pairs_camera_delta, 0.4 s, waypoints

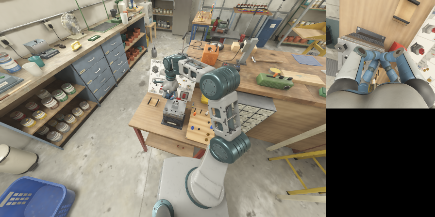R 44 -87 779, -1 59 80, 68 -59 44, 6, tips 0 -13 154, 8 0 152, 0 12 154, -22 0 158. Base. Camera 748, 0 -60 -80

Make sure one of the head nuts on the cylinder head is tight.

position x=+3 y=+6 z=+2 rotation rx=-0.7 ry=+5.4 rz=+6.7 grip=-6 thumb thumb_x=+0 thumb_y=+30 thumb_z=-23 index index_x=-36 index_y=+0 index_z=-35 middle middle_x=+0 middle_y=-42 middle_z=-40 ring ring_x=+53 ring_y=+0 ring_z=-46 | base forward=+0 left=+0 turn_left=+0.0
